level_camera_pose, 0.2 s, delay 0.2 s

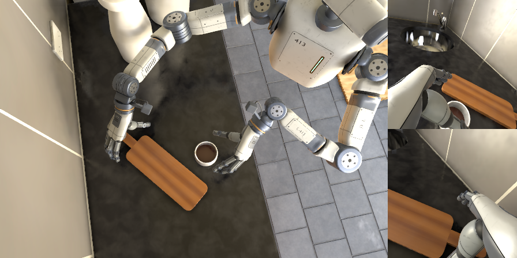R -203 1045 254, 27 93 -23, -64 0 -77, 96, tips 15 -31 112, 21 124 112, 4 125 113, -12 125 109, -29 120 89. L 74 975 209, -80 60 0, 0 -1 100, 96, tips 15 12 123, 21 -106 124, 4 -106 125, -13 -107 122, -28 -104 102. Camera 1109, 0 96 28, 100 0 0
R449761313527593477436500423096t500500500i500500500m500500500r500500500l500500500 L518744302420560500500499600096t500500500i500500500m500500500r500500500l500500500

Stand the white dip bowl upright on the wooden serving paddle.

R442760319533590471435499424096t501500500m500500499r500501500 L511748306423564504505500600096
